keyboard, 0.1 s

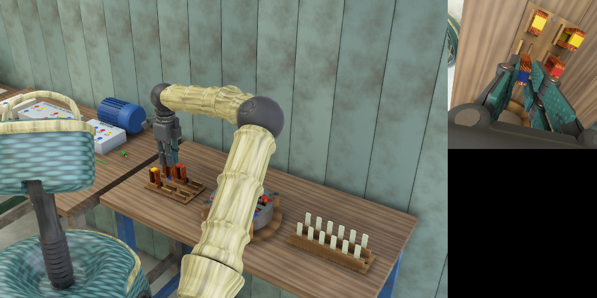R -195 864 1442, 0 100 0, 48 0 88, 18. Camera 1007, 0 50 87, 100 1 0

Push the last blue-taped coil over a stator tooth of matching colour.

> d17 r12 s9 q4 x18
